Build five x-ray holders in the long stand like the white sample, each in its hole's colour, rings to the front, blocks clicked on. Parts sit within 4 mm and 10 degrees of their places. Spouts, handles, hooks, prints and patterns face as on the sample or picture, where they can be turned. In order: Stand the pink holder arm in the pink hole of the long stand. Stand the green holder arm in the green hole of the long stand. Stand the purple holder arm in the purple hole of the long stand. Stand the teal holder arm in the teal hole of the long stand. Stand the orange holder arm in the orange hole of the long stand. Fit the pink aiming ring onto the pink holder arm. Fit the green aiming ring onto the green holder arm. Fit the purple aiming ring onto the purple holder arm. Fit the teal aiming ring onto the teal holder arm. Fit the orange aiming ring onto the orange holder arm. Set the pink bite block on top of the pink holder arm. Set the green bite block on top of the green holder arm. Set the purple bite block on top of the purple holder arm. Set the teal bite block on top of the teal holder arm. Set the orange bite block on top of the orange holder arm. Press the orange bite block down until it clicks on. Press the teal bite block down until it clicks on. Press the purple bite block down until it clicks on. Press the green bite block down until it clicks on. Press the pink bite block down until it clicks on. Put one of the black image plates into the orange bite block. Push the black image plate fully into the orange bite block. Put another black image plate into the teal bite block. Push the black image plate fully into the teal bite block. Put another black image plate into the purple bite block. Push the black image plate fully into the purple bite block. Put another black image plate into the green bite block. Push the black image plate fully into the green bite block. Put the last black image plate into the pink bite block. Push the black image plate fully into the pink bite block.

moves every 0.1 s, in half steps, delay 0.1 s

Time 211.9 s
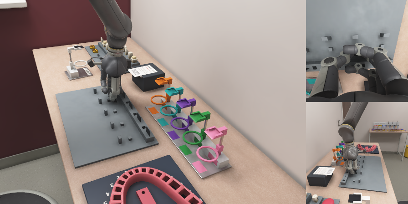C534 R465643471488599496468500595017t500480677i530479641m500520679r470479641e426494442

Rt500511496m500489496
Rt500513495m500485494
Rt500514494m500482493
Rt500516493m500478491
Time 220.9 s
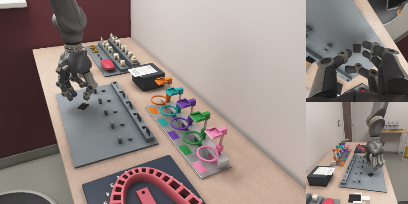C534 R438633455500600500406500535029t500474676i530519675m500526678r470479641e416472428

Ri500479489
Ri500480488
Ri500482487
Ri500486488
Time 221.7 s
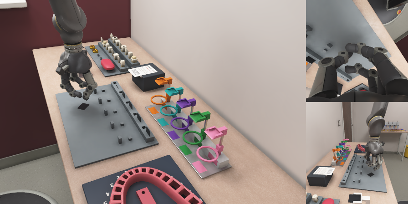C534 R438633455500600500406500535027t500475676i530481650m500525678r470479641e416472428

R499518498500498500500i500498494
R498536497500496500500i500499496
R498544497
R500540500
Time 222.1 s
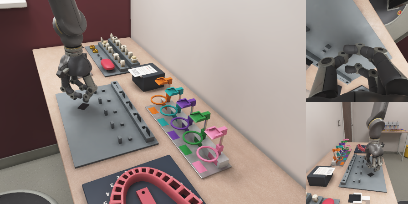C534 R438638455500600500406500533027t500475676i530479642m500525678r470479641e418475430

R502528499500500500500
R500516500
R500510500
R497506500
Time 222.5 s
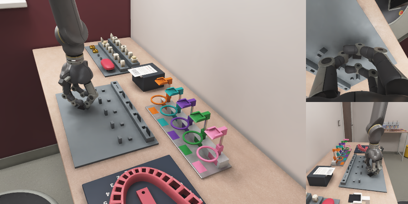C534 R438644455500600500406500533027t500475676i530479641m500525678r470479641e421480433

R500502500
hold
Rt500501500
Rt500501499
Rm500490500
Rt500516499m500488501
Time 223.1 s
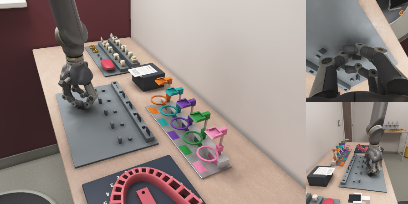C534 R438645455500600500406500533026t500476676i530479641m500525678r470479641e421481434

Rt500513500m500487500
Rt500510501m500488500
Rm500488498
Rt500505499m500484497
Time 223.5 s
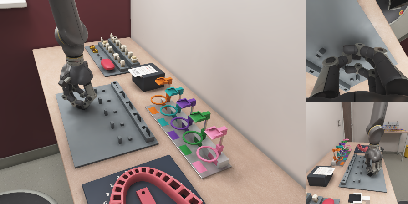C534 R438645455500600500406500533007t500485676i530479641m500516679r470479641e421480433

Rt500507498m500482494
R502504499t500510496m500479492
Rt500513494m500479491
Rt500515492m500480491
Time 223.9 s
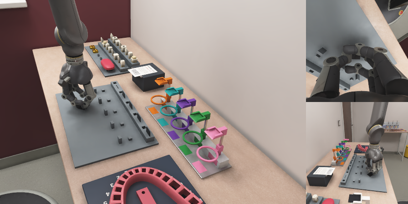C534 R437644455500600500406499533006t500484677i530479641m500514681r470479641e421480433

Rt500518491m500481491
Rt500520489
Rt500521488
Rt500522488m500478490
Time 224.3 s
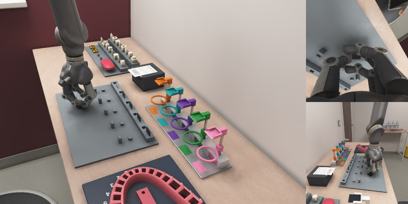C534 R438644455500600500406499533007t500485676i530479641m500515681r470479641e421480433

R497502500t500522489
R496496501t500522490m500477490
R496490501
R498484501
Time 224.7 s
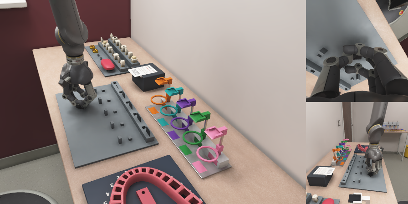C534 R438644455500600500406500533006t500490674i530479641m500519682r470479641e421480433

R500474500
R502466499
R502462499
R500462500
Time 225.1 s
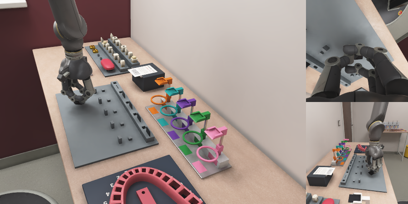C534 R438639455500600500406500533006t500493673i530479641m500522683r470479641e418476430

R497476500
hold
hold
hold
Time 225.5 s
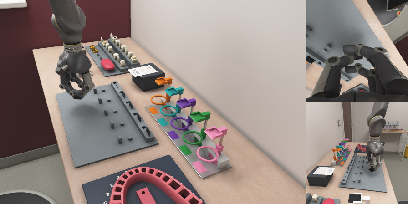C534 R437633455500600500406500533006t500493673i530479641m500522683r470479641e416472427

Rt500493503i500506510m500493496
Rt500488505i500513514m500484494
Rt500484506i500515515
Rt500486504i500517514m500488496
